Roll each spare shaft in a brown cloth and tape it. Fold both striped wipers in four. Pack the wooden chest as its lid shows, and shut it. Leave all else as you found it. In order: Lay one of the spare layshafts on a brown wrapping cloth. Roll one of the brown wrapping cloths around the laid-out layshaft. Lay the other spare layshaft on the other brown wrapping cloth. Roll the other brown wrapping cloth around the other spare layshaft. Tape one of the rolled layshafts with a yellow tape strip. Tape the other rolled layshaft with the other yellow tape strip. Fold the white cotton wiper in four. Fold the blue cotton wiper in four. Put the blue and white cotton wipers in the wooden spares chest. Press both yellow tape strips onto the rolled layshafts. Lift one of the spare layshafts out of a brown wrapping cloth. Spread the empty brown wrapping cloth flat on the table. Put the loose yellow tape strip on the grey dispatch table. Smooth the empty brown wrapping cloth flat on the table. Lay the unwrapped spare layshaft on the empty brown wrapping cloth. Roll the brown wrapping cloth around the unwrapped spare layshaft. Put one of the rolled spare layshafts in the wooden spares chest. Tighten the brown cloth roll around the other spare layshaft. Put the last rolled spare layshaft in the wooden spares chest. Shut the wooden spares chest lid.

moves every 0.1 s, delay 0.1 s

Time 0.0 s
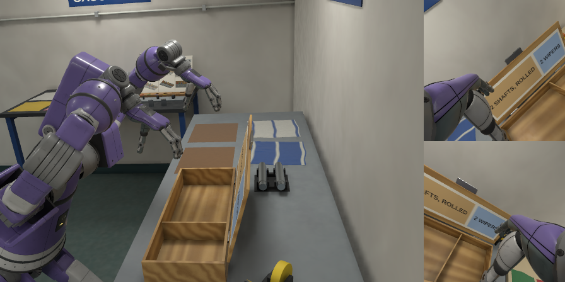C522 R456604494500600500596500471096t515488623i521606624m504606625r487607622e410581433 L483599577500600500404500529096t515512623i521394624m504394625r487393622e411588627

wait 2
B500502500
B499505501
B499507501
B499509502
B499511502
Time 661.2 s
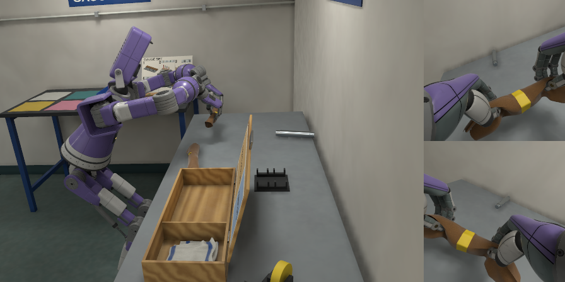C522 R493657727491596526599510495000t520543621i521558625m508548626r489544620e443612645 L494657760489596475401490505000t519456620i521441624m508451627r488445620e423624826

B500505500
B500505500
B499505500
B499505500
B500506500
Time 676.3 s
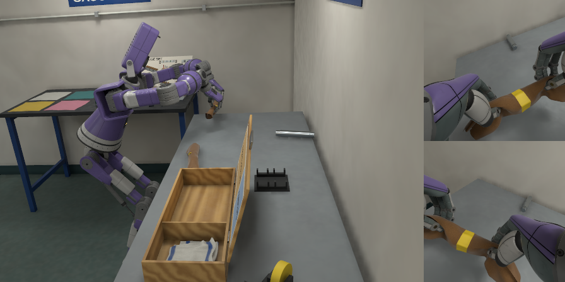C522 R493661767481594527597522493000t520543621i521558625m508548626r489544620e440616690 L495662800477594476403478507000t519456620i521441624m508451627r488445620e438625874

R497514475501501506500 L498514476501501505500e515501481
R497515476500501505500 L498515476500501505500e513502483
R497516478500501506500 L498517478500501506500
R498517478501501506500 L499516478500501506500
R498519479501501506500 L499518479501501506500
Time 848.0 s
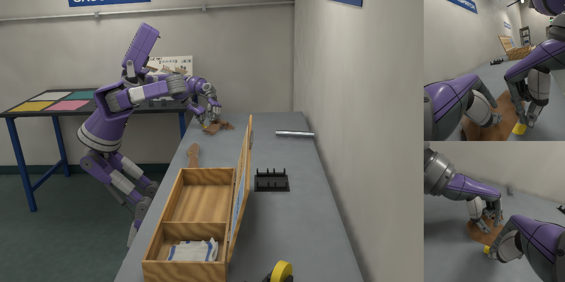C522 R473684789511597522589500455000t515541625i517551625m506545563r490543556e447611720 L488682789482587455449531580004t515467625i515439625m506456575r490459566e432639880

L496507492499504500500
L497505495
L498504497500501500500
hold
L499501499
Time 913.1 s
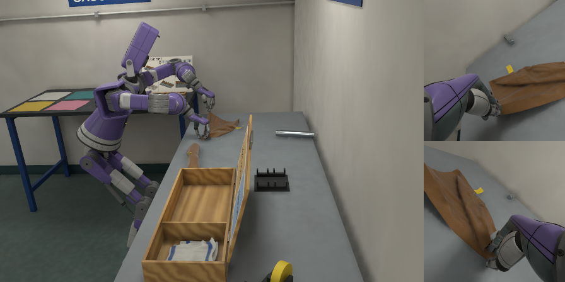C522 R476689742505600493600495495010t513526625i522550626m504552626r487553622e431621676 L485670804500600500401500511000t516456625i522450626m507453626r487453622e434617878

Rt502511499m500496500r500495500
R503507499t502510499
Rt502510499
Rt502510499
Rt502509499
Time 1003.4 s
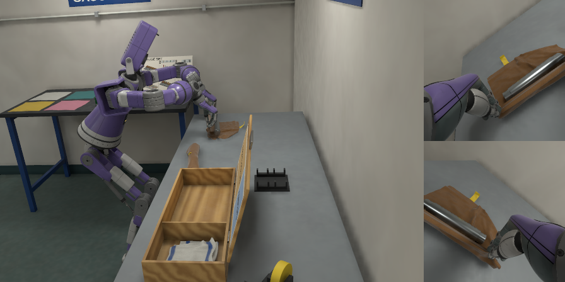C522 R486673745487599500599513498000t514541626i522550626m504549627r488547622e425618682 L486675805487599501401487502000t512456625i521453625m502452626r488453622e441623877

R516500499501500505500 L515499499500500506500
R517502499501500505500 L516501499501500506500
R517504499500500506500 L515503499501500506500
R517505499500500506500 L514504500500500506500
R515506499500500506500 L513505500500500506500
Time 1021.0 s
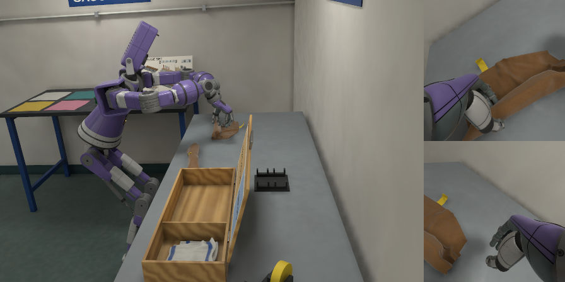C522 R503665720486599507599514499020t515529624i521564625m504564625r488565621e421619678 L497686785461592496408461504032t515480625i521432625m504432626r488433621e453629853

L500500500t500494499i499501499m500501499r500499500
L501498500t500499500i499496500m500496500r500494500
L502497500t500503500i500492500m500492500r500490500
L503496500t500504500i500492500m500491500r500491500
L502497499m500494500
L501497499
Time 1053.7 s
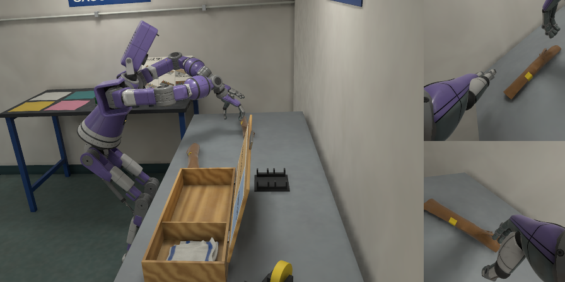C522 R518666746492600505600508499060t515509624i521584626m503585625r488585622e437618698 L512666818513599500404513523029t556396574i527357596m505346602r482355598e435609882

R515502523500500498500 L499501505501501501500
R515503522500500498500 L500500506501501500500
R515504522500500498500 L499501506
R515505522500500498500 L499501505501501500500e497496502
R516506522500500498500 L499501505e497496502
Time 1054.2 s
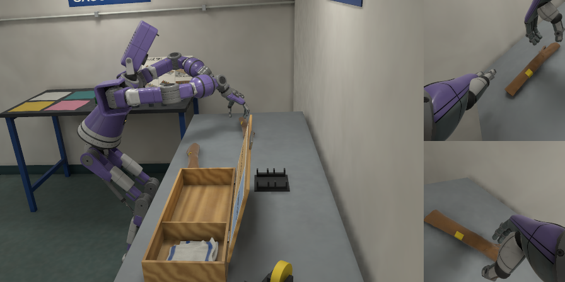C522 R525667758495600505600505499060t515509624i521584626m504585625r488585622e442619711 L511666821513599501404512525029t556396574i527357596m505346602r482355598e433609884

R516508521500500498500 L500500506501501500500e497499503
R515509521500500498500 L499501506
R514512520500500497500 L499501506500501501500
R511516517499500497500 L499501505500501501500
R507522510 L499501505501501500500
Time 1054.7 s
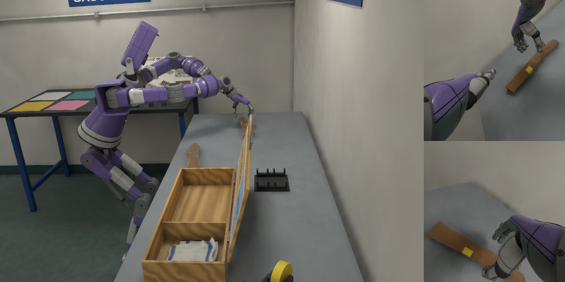C522 R533671769498600506600502499060t515509624i521584626m504585625r488585622e446622725 L511667824512599502404511526029t556396574i527357596m505346602r482355598e432609885

R504525505 L499501505501501500500
R501524501 L499500505
R500521501 L500500505500501500500
R500516500 L499500504
R500512500
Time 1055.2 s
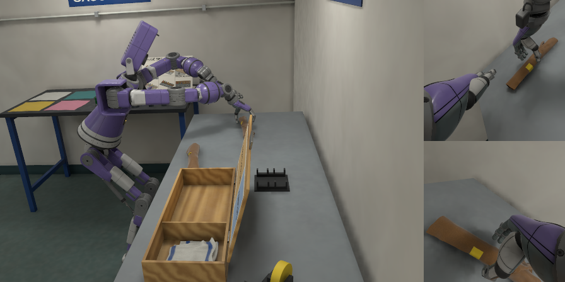C522 R535683772500600505600500499060t515509624i521584626m504585625r488585622e446629730 L510667826512599502405511528029t556396574i527357596m505346602r482355598e430609887

R500506500 L500500501
hold
hold
hold
R500502500t500505500i500495500m500495500r500495500
R500504500
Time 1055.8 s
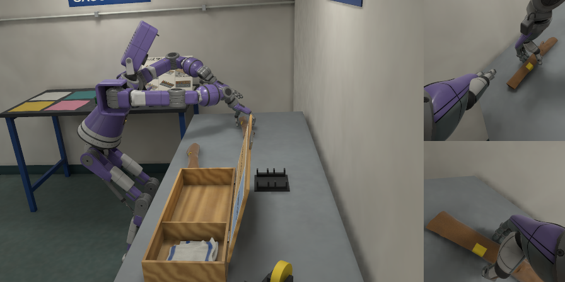C522 R535686772500600505600500499059t515510624i521583626m504584625r488584622e446630730 L510667827512599502405511528029t556396574i527357596m505346602r482355598e430609887

R500506500t500502500i501500500m500499500
R501505500t500508500i500497500m501499500r500495500
R501505500t500501500i500499500m500499500r500499500
R500505500t500505500i500495500m500497500r500496500
Rt500497500i500500499m500499500r500502500
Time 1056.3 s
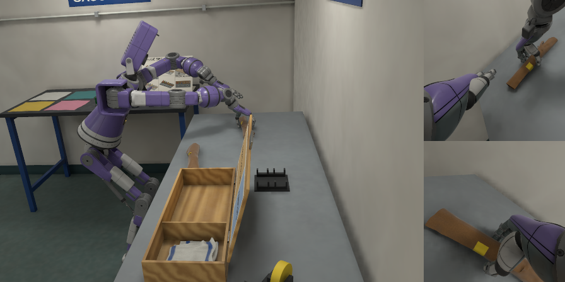C522 R535689772500600505600500499049t515516624i521579626m504580625r488578622e446632731 L510667827512599502405511528029t556396574i527357596m505346602r482355598e430609887

Rt500498500i500501500
Ri500502500
hold
Rt500503500i500497500m500497500r500497500
Rt500505500i500495500m500495500r500495500
Rt500505500i500495500m500495500r500495500
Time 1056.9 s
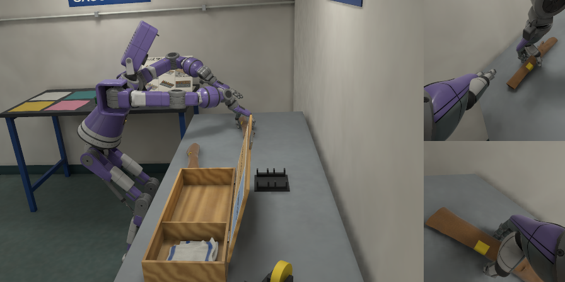C522 R535689772500600505600500499048t515516624i521578625m504578625r488578622e446632731 L510667827512599502405511528029t556396574i527357596m505346602r482355598e430609887

Rt500504500i500495500m500495500r500495500
Rt500504500i500495500m500495500r500495500
Rt500504500i500495500m500495500r500495500
Rt500504500i500495500m500495500r500495500
Rt500504500i500495500m500495500r500495500
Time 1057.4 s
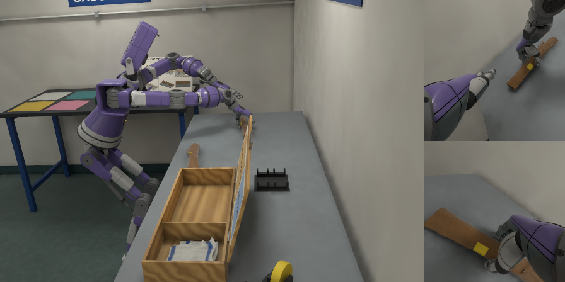C522 R535689772500600505600500499034t515522624i521570625m504570625r488571622e446632731 L510667827512599502405511528029t556396574i527357596m505346602r482355598e430609887

Rt500505500i500495500m500495500r500495500
Ri500494500m500494500r500494500
Rt500502500i500493500m500494500r500494499
Rt500502499i500492499m500493499r500493499
Ri500496499m500492499r500493499
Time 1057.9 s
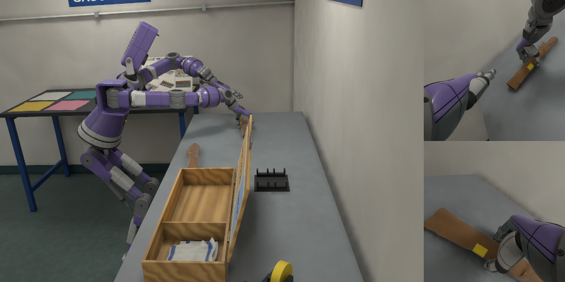C522 R535689772500600505600500499032t515519625i521566626m504565626r487566622e446632731 L510667827512599502405511528029t556396574i527357596m505346602r482355598e430609887

Rm500492499r500493499
Rt500504499m500493499r500494499
Rt500511498i500494498m500496498r501493499
Rt501523495i499488496m501494496
Rt502534490i499482494m501491495r501493498
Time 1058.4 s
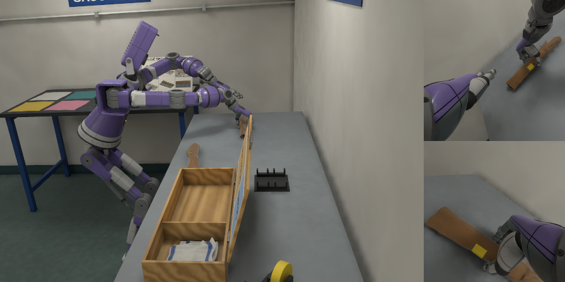C522 R535689772500600505600500499031t516517625i521564625m504563626r487562623e446632731 L510667827512599502405511528029t556396574i527357596m505346602r482355598e430609887

Rt502537489i499480493m501490495
Rm500490496
hold
hold
Rm501489496
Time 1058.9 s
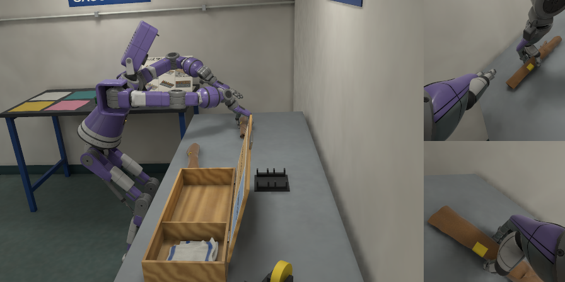C522 R535689772500600505600500499030t517519624i521564626m504563625r487561623e446632731 L510667827512599502405511528029t556396574i527357596m505346602r482355598e430609887

hold
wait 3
R501499501
hold
hold
hold
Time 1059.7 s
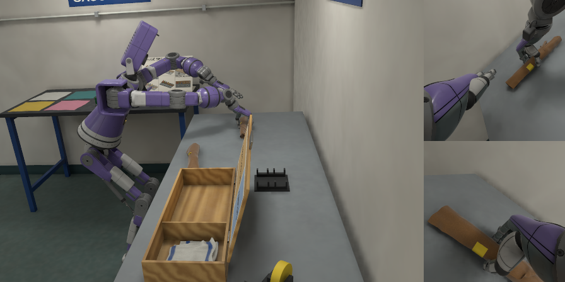C522 R535689772500600505600500499030t517519625i521564626m504562625r487561622e446632732 L510667827512599502405511528029t556396574i527357596m505346602r482355598e430609887

hold
R500497500
R500495501
R500493501
R499490501t501536489i499479493 L499500500
R499486500m500488496
R499484499t501537488i498478492
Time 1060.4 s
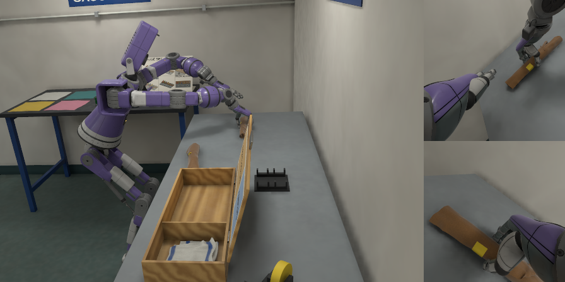C522 R535689773500600505600500499030t517519625i522565626m504563626r487561623e446631731 L510667827512599502405511528029t556396574i527357596m505346602r482355598e430609887

R499484499m500487495
R499482500i498477491
R499484501r501494498
R499488501t501538488
hold
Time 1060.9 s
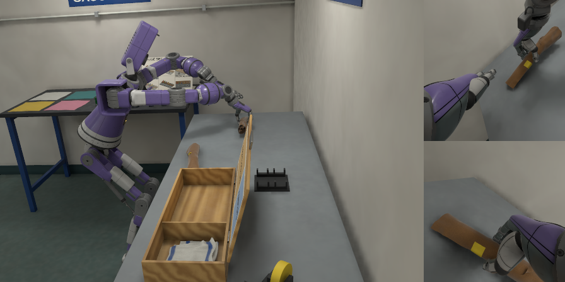C522 R535683773500600505600500499030t518519625i520565627m503562626r487560622e446629730 L510667827512599502405511528029t556396574i527357596m505346602r482355598e430609887

hold
R500495499501500500500i500476491
hold
R499495500m502487495
hold
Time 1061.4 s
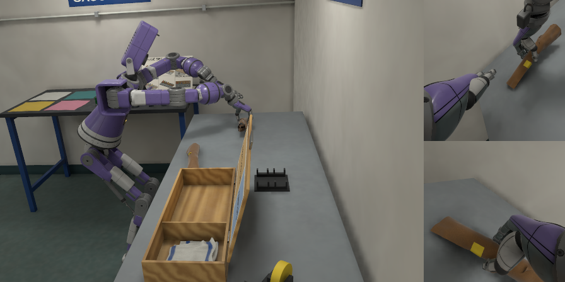C522 R535683772500600505600500499030t519519625i519565627m503562626r488559622e446628730 L510667827512599502405511528029t556396574i527357596m505346602r482355598e430609887

hold
hold
hold
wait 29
Ri501475491
hold
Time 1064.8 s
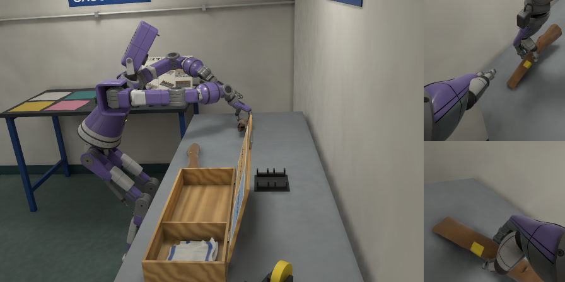C522 R535683773500600505600500499029t519519625i519565627m504562627r488559622e446628730 L510667827512599502405511528029t556396574i527357596m505346602r482355598e430609887

hold
hold
hold
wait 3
R499497500
R499498500
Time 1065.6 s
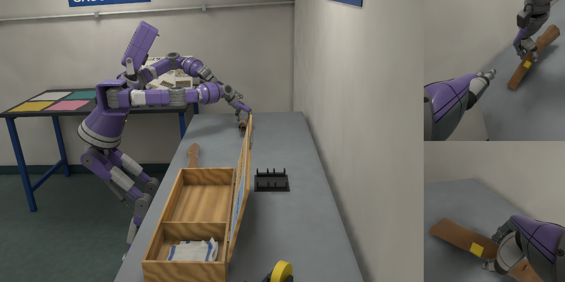C522 R535683773500600505600500499030t519519625i522565627m505562627r488559622e446628730 L510667827512599502405511528029t556396574i527357596m505346602r482355598e430609887

R499500500
R500502500t500539487
R499505500r500494498
R499505500
R499505500
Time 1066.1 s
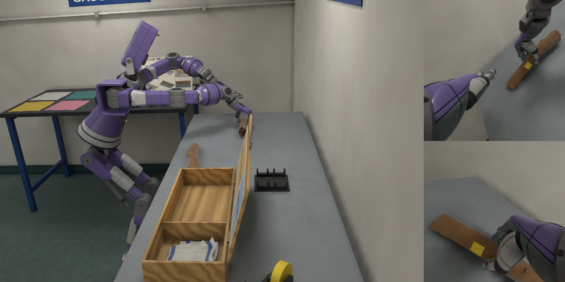C522 R535686773500600506600500499030t519519625i522565627m505562627r487560623e446630730 L510667827512599502405511528029t556396574i527357596m505346602r482355598e430609887

R500503500m500486494
R500502500
R500500500
R499499500
Rr501492497
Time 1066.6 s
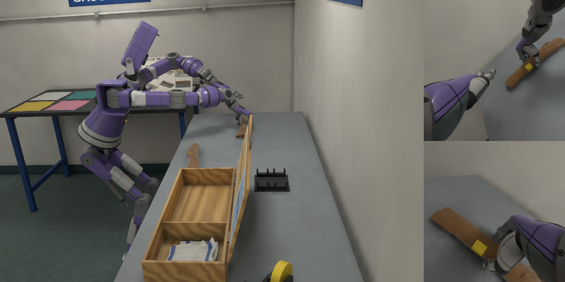C522 R535689773500600506600500499029t519519625i522565627m504562627r487560623e446632731 L510667827512599502405511528029t556396574i527357596m505346602r482355598e430609887

hold
hold
R499500500t500535489i498479492m500489495r501495498
Rt498520496i498494497m500502498r501505499
R499500500t497501499i500510499m500510499r501514499
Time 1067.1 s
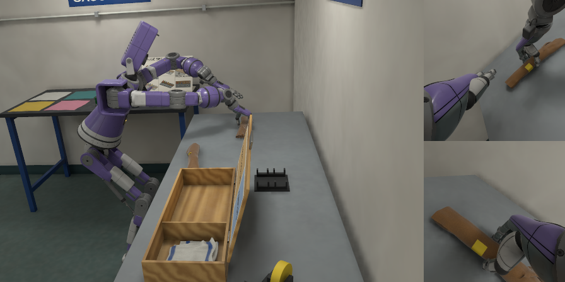C522 R535689773500600506600500499030t518519625i522565627m504562626r487561623e446632731 L510667827512599502405511528029t556396574i527357596m505346602r482355598e430609887

Rt497494500i500515499m500515500r501519499
Rt497492500i499515499m500513499r500516499
Rm500511499
Rt499497500i499503500m500505500r500503500
Ri500499500m500502500
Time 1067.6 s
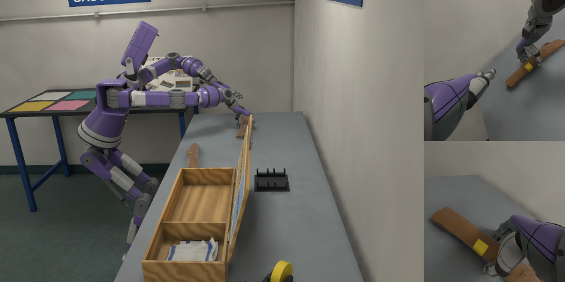C522 R535689773500600506600500499053t515513625i521582625m504579625r487581621e446632731 L510667827512599502405511528029t556396574i527357596m505346602r482355598e430609887

hold
Rt501501500
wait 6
R501500499
hold
hold
hold
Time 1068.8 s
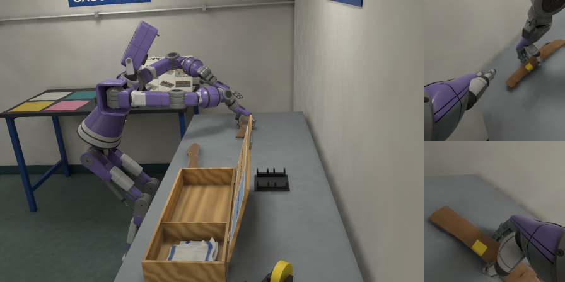C522 R535689772500600506600500499052t515513625i521581625m504580625r488581622e446632731 L510667827512599502405511528029t556396574i527357596m505346602r482355598e430609887

R499501504
R499501507
R499500509
R499500508
R499500505
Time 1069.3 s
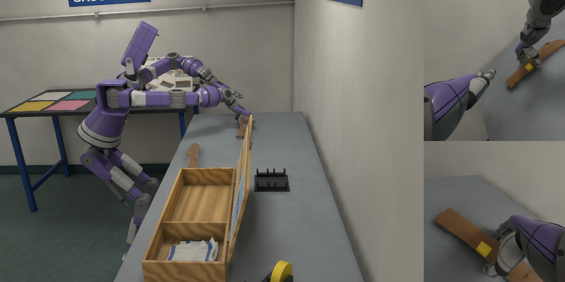C522 R534689775500600506600500499052t515513625i521581625m504580625r488581622e446632733 L510667827512599502405511528029t556396574i527357596m505346602r482355598e430609887

hold
hold
Rt500502500i500497500m500497500r500497500
Rt500505500i500495500m500495500r500495500
Ri500495500r500495500
Rt500505500i500495500m500495500r500495500
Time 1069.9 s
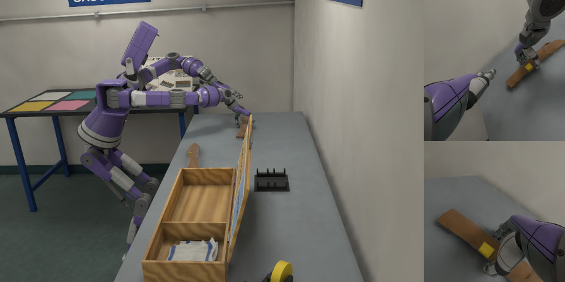C522 R534689776500600506600500499044t515517625i521576625m504576625r488577622e446632733 L510667827512599502405511528029t556396574i527357596m505346602r482355598e430609887

Rt500504500i500495500m500495500r500495500
Rt500505500i500495500m500495500r500495500
Rt500505500i500495500m500495500r500495500
Rt500505500i500495500m500495500r500495500
Rt500505500i500494500m500495500r500495500
